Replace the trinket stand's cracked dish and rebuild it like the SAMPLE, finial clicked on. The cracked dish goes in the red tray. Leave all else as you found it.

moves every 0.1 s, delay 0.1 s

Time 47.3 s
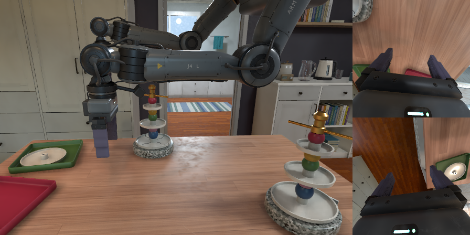C518 R426536476500600500508500400094e514495495 L457562377500600500508500400094e547510382

hold
B500498503
B500492511
B501484522
B502476532
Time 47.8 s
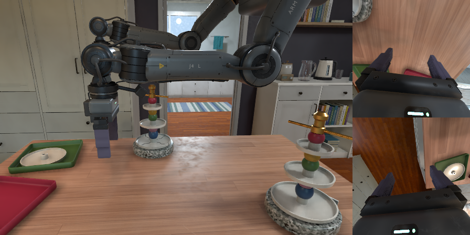C518 R425536474500600500512500401094e511495496 L459562376500600500511500401094e549510385

B503468542
B503462551
B504457559
B504452565
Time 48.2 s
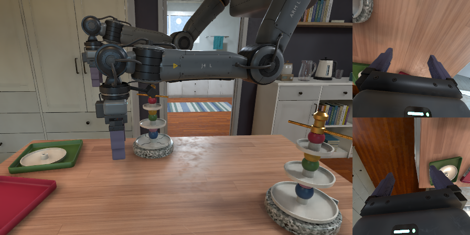C518 R419536466500600500527500404094e501495501 L468562374500600500527500404094e556510396

B505448570
B506445574
B506444576
B506444577
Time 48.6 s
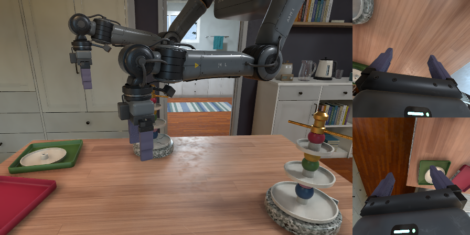C518 R413536452500600500548500412094e486495505 L482562373500600500548500412094e562510415

B506444576
B506446573
B506449569
B505453564
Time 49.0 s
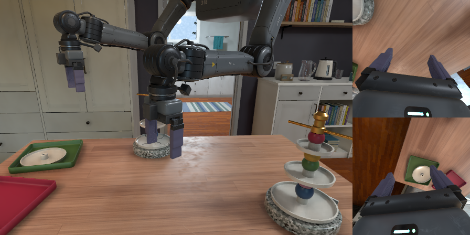C518 R411536436500600500567500425094e469495504 L495562376500600500567500425094e564510435

B504458557
B503464549
B502470540
B501478530
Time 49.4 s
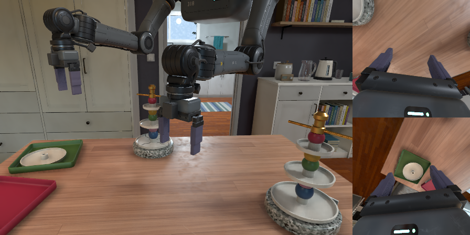C518 R411536426500600500578500437094e458495502 L504562379500600500577500437094e563510448

B501485520
B501493510
B500496506
B500492511
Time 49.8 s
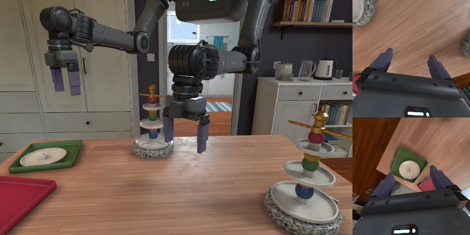C518 R412536423500600500580500440094e455495501 L507562380500600500580500440094e562510452

B501484522
B502475533
B502468543
B503462551
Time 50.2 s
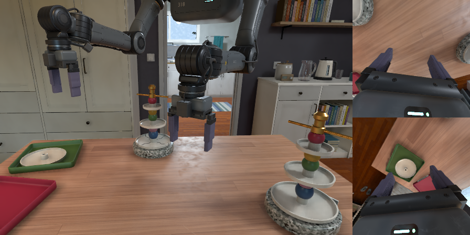C518 R413536416500600500586500448094e449495499 L512562383500600500586500448094e560510460

B504456559
B505452565
B505448570
B505446574
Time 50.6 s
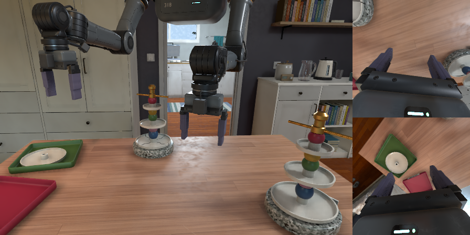C518 R418536404500600500594500466094e437495492 L521562391500600500594500466094e553510476

B506444577
B507443577
B506444575
B506446573
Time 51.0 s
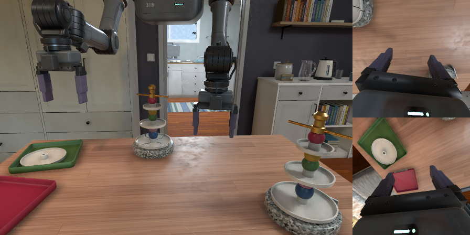C518 R427536391500600500599500490094e424495480 L530562402500600500599500489094e541510492

B505449570
B505453565
B504458558
B503463550
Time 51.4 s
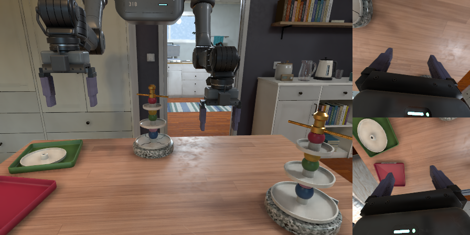C518 R437536381500600500599500510094e416495468 L536562414500600500600500510094e528510504

B502469542
B502476532
B501484522
B501492511
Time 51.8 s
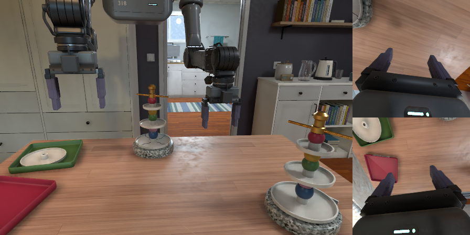C518 R442536377500600500598500520094e413495462 L537562420500600500598500520094e521510509

hold
hold
hold
hold
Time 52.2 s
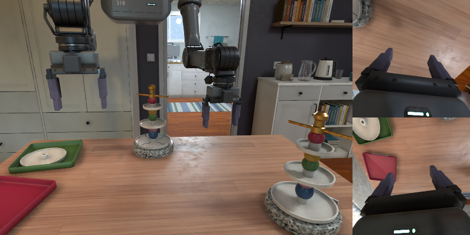C518 R443536377500600500598500521094e413495461 L538562420500600500598500521094e521510509

hold
R494500498495494502500 L499496498496507496500
R488501496490488503500 L499492495492514493500
R483502497487484505500 L498490495489519490500
R481501496484481506500 L498487493488522488500
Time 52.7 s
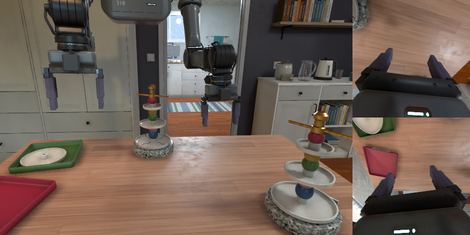C518 R439537376497599490594506532094e407499465 L537560418507599491600494507094e524512515

R480500499483477508500 L497485494488524486500
R478500501482474510500 L497483494487527485500
R477499505481472513500 L496482495487530483500
R478499509481470515500 L494480496487532480500
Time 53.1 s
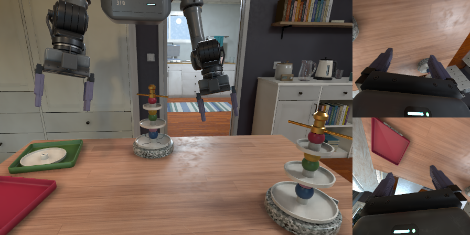C518 R430536375493592461574531559094e388506476 L536553416521592467591469472094e538511525

R480498513480468518500 L492478498487535478500
R483498518480466520500e416479515 L491478499488536477500
R486500523481465521500e421469512 L489479502490536476500e562458497
R490501526481465522500e433462507 L489480504490535475500e549458494
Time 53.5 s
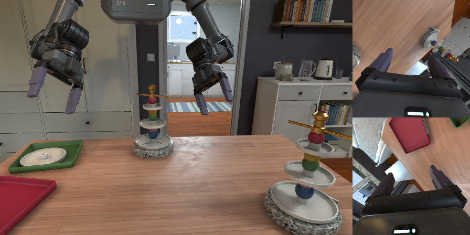C518 R422535382496573432525566570094e353498482 L532543415524575438549435441094e568496527

R492502530480466523500e448462503 L486481506491536474500e539460492
R497503534479466524500e463471507 L486482508492536472500e529466495
R503505537479466526500e476483512 L484484511492536471500
R508506540479466527494e483489514 L481486512492536471460
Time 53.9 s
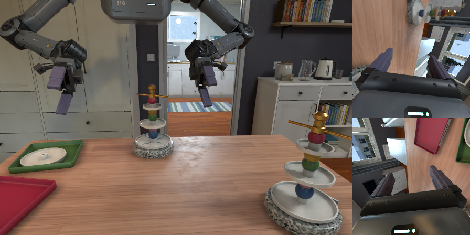C518 R420537397516551416464583543094e335485485 L526535418511557419483421442094e582481525

R515508540478467526500e488493512 L479488512493536471460
R521509540477468524500 L476489513493536471460
R526510539478469522500 L476491514494535472500
R531511538478471520500 L475494514495535474460
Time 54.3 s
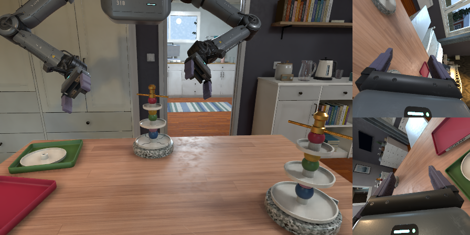C518 R427540415543533416426566488088e332483489 L516529424487548413426437476082e588472527

R535511534478473518500 L474496513495533476466
R539510531480475515500 L475497513496531478500
R540508526481478513500 L473498512497530480500
R542508522482480511500 L474498510497529482500
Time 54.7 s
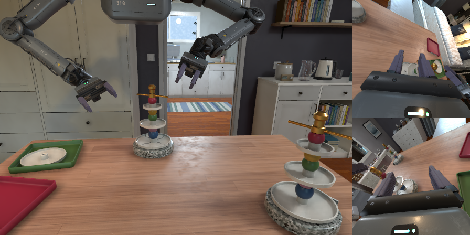C518 R442545430567522430427534441088e336487488 L504528430464551422408469523040e590466525

R542507517484482509500 L475499508497527484500
R540506512486484507500 L475499507498524487500
R537504508488487505500e520509484 L475499506499521489500
R533503506490489504500 L477499504499520491500
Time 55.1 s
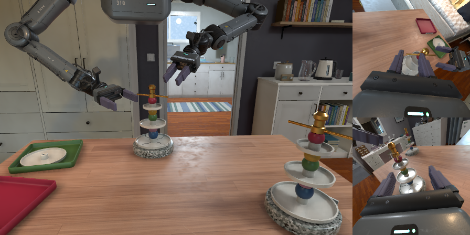C518 R461548437582516444443508418088e345493483 L493527434448559438419491559040e589464518

R520502503494493502500 L480499503499517493500e494496478
R507500501 L483500502500514494500
L488500501500509497500
hold
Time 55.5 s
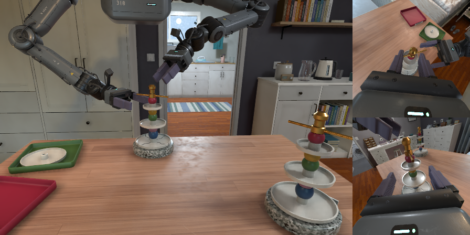C518 R468548439586514450450500413088e348494481 L484527435441564450436500576040e587463509

hold
hold
hold
R507502495 L496502497
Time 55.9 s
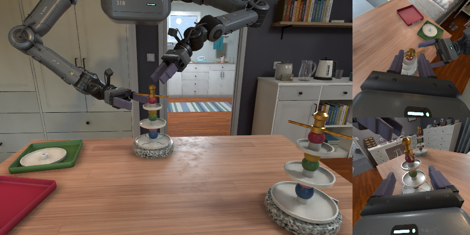C518 R468548439586514450450500414088e348494481 L484527435441564451436500577040e587463509

R516503490 L491505493
R523502486499501500500 L487508489
R526503485 L485511488
R521503488 L488511491
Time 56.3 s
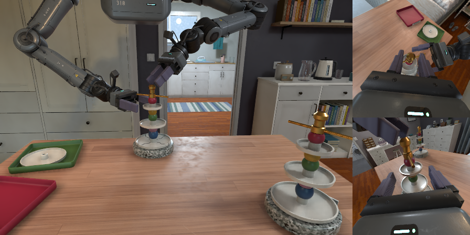C518 R478550433585513450449500414088e356498478 L479530431441564451436500577040e583467504

R513501493501500501460 L494509495500500499472
R507500497501500501460 L498506498
R503500497500500500460 L500503499
R501500499500500500460 L500501500
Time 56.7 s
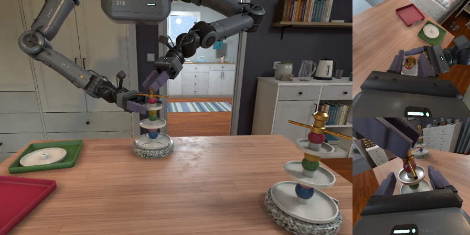C518 R481550431585514450449500414071e360499477 L477533429441565451436500577031e581469502

R500500500500500500460
R500500500500500500490
R500500500500500500490
R500500500500500500490
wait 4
R500501500 L500499500
R500503500 L499498500
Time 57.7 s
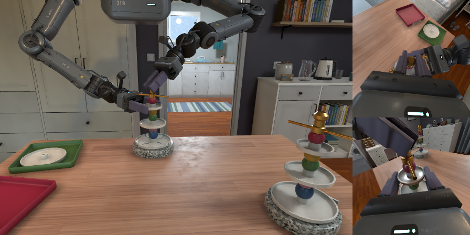C518 R482550431585514450449500414065e360499477 L477533429441565451436500577024e581469502

R499504501 L499496500
R499505501 L499494499
L499492499
L499490499
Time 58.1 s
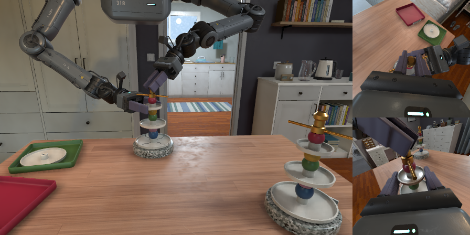C518 R481550431585513449449500414065e360499477 L477532429441565451436500577024e581468502

R499506501 L500491500
L500495500
L501499501
hold
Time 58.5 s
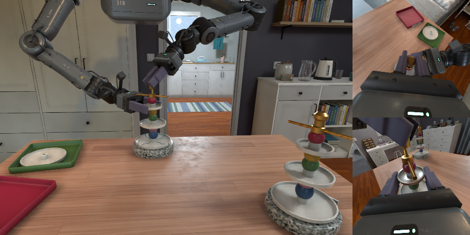C518 R481550431585513450449500414065e360499477 L477529429441564451436500577024e581467502

L501500501
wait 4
L501501501
hold
L500500501
hold
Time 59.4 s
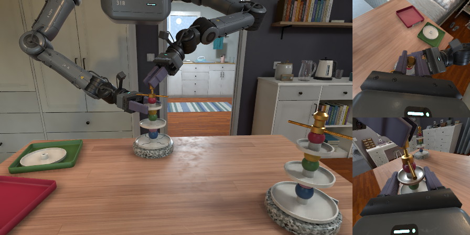C518 R481550431585513450449500414065e360499477 L477530429441564451436500577024e581467502

hold
R500503501500500501523 L500496500
R500500500 L500493500
L500495500
hold
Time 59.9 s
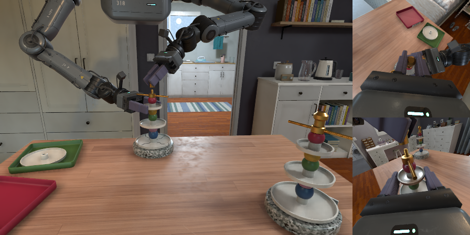C518 R481550431585513450449500414065e360499477 L477528430441565451436500577024e582466502

L500499500
hold
hold
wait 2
R495499504 L506500503
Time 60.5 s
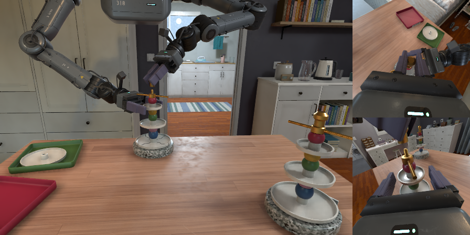C518 R481550431585514450449500414088e360499477 L477528430441565451436500577024e582466502

R488498508 L513500507
R480499512 L524503512
R477497513501500501460 L534508514
R485494510503500504460 L537518515
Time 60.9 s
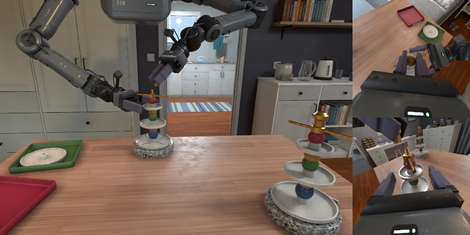C518 R475549435585514450449500414088e352496479 L485528433441565451436500577024e588463511

R494488504504500507460 L534528512
R501482498506500511460 L527537506
R505479497509500514467 L518544501e496511503
R506478496509500515500 L512547498e492515496
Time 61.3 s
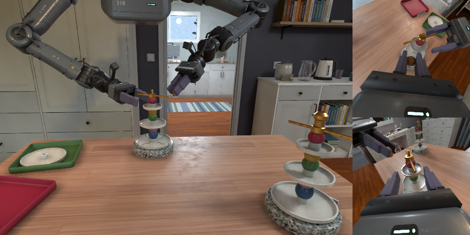C518 R473543436582529451449500414050e347490475 L499542438441564451436500577024e589465518

R506479497509499515500 L511547497
R506482497510499515500 L510548498
R504486497509500515500 L510547497500499500500
R503490498507500512500 L509545497
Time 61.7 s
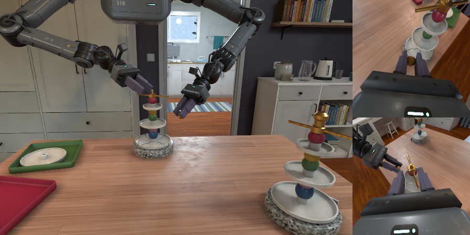C518 R476534435573554458449500414038e348483465 L503564436441564451436500577024e584474515

R502494498505500509500 L509541498
L506530499
L504518499
L502508499
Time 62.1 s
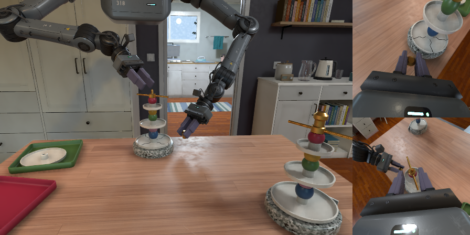C518 R476532434566564461449500414038e351481461 L506579436441564451436500577024e578481513

hold
hold
R500500500
hold
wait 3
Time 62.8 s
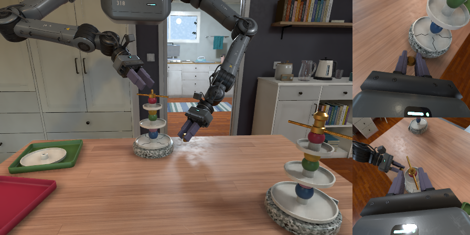C518 R476532434566564461449500414038e351481461 L507581435441564451436500577024e578481513

hold
R504502498 L500504500
R508505496500500501500 L500508500
R512508494 L500510500
R513510492 L500509500
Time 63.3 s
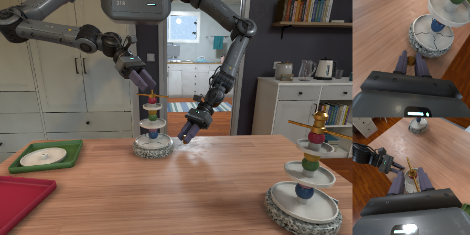C518 R479534433566564461449499414038e355483460 L507583435441564451436500577024e576483513

R510509494 L500508500
R505507497500500500474 L500508500500500500516
R502505499 L500505500
R501504500
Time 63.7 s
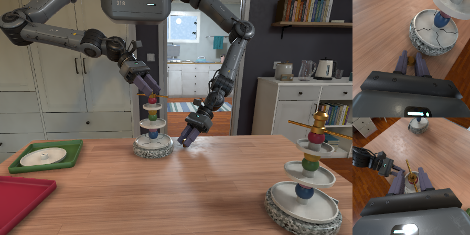C518 R482537431566564461449499414038e358485459 L507587435441564451436500577026e575484512

R500502500
hold
hold
hold
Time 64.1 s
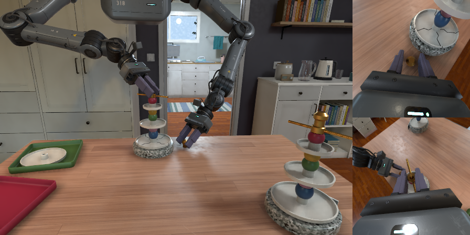C518 R482538431566565461449499414023e358485459 L507587435441564451436500577040e575484512

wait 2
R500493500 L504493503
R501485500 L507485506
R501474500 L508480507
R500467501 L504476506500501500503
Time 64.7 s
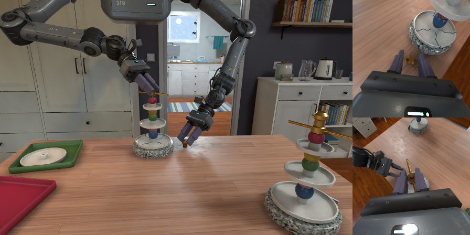C518 R482534431565565461449499414023e357483458 L509582437441564451436500577040e579480515

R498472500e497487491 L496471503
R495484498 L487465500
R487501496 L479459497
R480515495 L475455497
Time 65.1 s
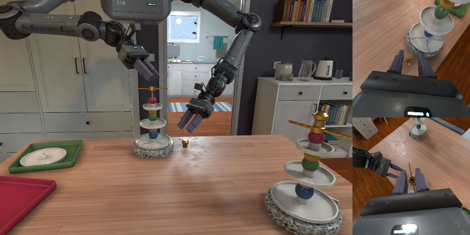C518 R481524430566564461449499414013e355479456 L506568438441565451436500577043e584473517

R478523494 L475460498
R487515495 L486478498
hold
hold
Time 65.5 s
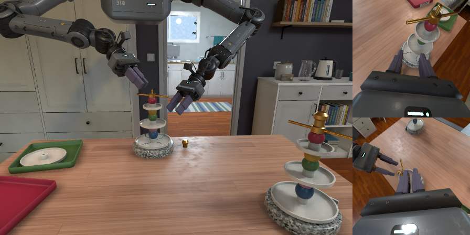C518 R473531428566564461449500414012e350478459 L498555437441565451436500577043e586470516

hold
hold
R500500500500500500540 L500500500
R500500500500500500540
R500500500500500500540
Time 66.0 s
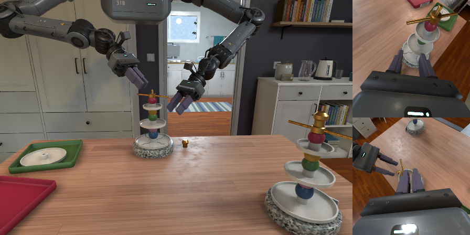C518 R474531428566564461449500414017e350478459 L498555437441564451436500577043e586470516

R500500500500500500540
R500500500500500500538
hold
hold
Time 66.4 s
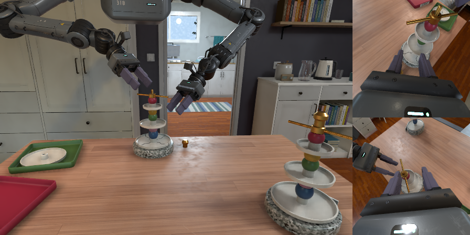C518 R474531428566564461449500414069e350478459 L498555437441564451436500577043e586470516

hold
hold
R503501506500500500468 L501492504
R505502512 L503483508
R507503515 L506471515
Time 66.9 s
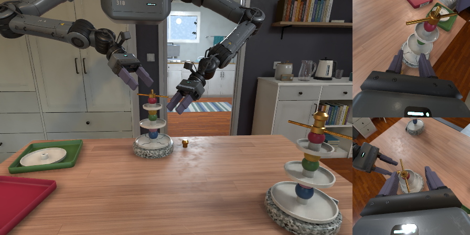C518 R474531430566565461449499414070e350479460 L498552438441564451436500577043e587468518

R506503513 L506459520
R504501508 L507455523
L507457522
L505467516
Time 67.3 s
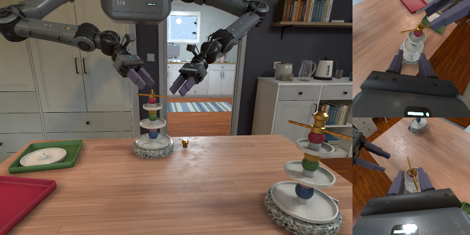C518 R476532434566564461449499414038e351481460 L501534447441565451436500577043e595456528

L503480510
L500490504
L500497501
hold
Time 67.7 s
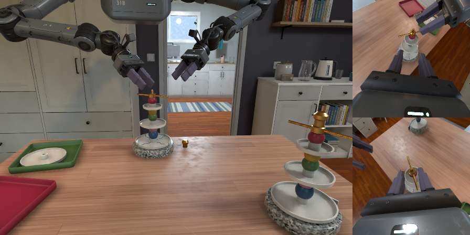C518 R476532434566564461449500414038e351481461 L502526451441565451436500577043e596453531

hold
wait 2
L500501500
hold
hold
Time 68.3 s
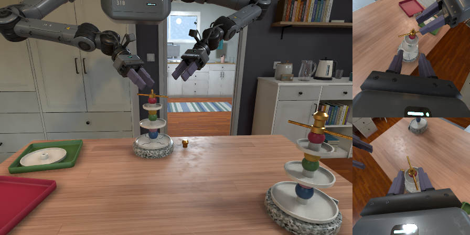C518 R476532434566564461449500414038e351481460 L502527451441564451436500577043e596453531

hold
R503503498
R507506496
R512508494 L500500500
R513510492
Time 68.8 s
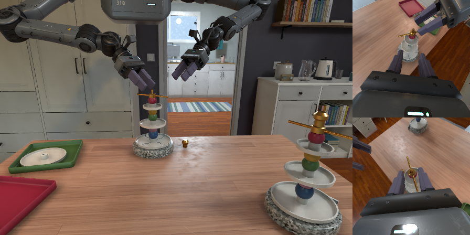C518 R478534433566564461449500414038e354483460 L502527451441564451436500577043e596453531

R510509494
R505507497500500499474
R502505499
R501504500
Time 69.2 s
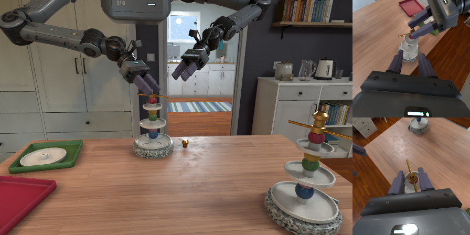C518 R482537431566564461449500414038e357484459 L502527451441564451436500577043e596453531

hold
hold
R500500501
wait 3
R500493501
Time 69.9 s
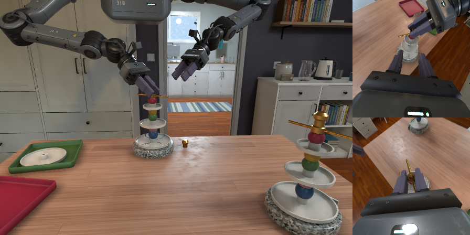C518 R482538431566564461449500414023e358485459 L502527451441564451436500577043e596453531

R500485501 L499501500
R501474501 L495503496
R500467500 L489506492
R498471500 L480510484
